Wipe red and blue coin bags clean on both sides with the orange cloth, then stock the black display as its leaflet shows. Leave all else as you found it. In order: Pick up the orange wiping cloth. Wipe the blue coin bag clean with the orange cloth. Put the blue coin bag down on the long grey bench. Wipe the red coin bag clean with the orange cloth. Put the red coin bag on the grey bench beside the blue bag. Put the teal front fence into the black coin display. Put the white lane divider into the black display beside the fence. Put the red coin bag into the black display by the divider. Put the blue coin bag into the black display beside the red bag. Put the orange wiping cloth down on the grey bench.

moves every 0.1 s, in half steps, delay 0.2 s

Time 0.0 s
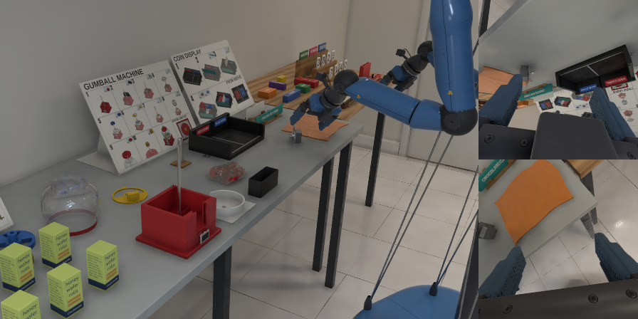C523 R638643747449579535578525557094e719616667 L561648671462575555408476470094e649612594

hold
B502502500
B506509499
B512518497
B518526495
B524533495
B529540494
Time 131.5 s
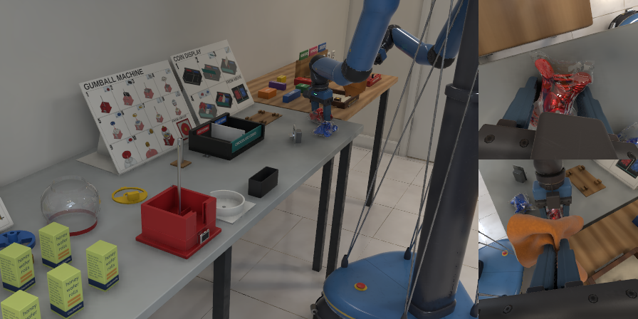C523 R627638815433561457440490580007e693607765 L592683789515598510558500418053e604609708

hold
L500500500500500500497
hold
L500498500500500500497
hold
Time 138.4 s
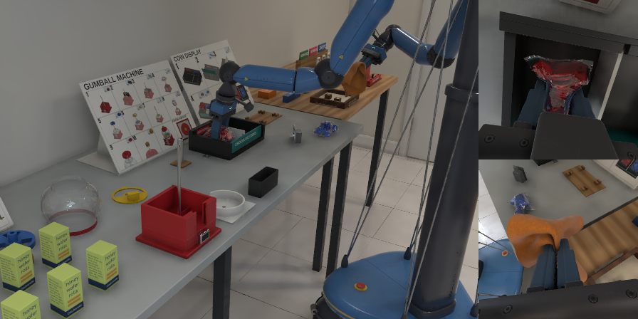C523 R627638815433561457441490580007e693607765 L490675701485598509550500587035e577608681

L502510499
hold
hold
hold
L500500500500498500539
hold
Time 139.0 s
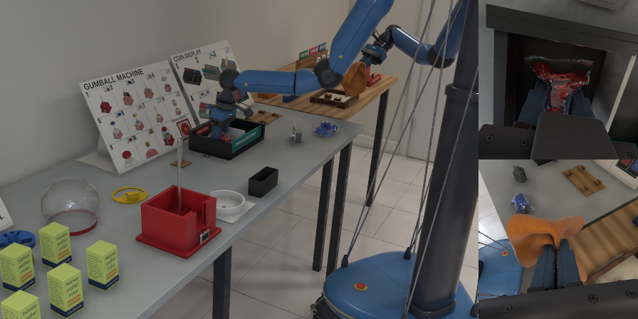C523 R627638815433561457440490580007e693607765 L490678701484598509550500587035e577608682

hold
hold
L502500499
hold
L502498499
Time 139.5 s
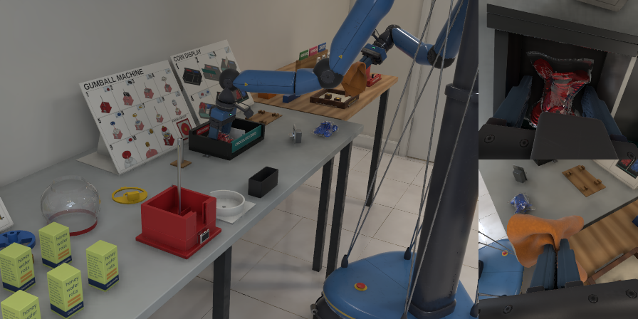C523 R627638815433561457441490580007e693607765 L490678701484598509549500587074e577608682

L500492500
L500486500
L502472499
L502458499
L501444497
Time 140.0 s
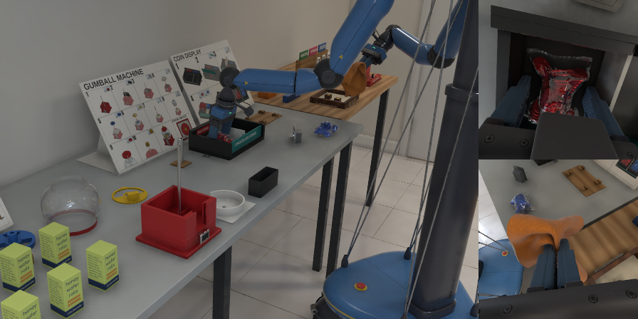C523 R627638815433561457440490580007e693607765 L490675701484598509549500587074e578608681

L503434497
L504430498
L502436499
L500452500
L500470500
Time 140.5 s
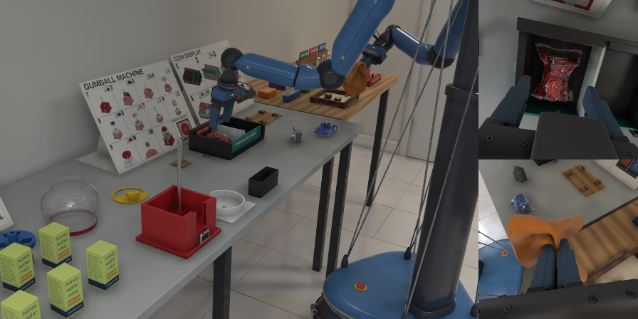C523 R627638815433561457440490580007e693607765 L491658701484598509549500587074e578609681

L500486500
hold
L500498500
hold
L503500501500502500514
L515500509499508498500
L531500522497514499500
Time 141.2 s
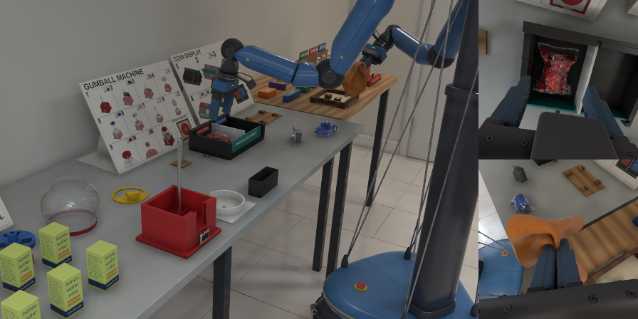C523 R627638815433561457440490580007e693607765 L491653701484598509549500587074e578609681

L555502540497524497500
L578502552496534495500
L590500560494540496500
L595500562496542495500
L599502561498546494500
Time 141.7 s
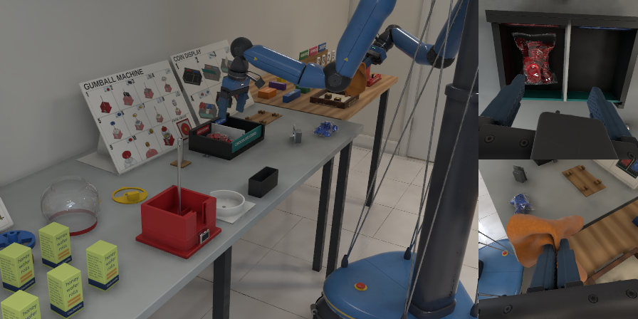C523 R627638815433561457440490580007e693607765 L505654711489599508567501574088e588612683

L600500558498548496500
L602500557498548496500
L601500556501548497500
L604500552501550497500
L606502551501552497500
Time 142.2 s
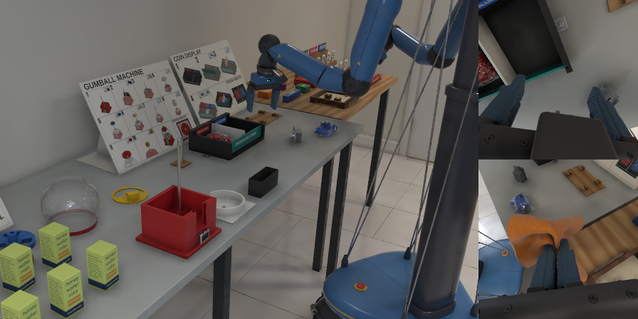C523 R627638815433561457440490580007e693607765 L533654727495600509593501538088e603615681

L607506549504554498500
L609508544506554498500
L609510537506552498500
L609514533506552498500
L605518528507550497500
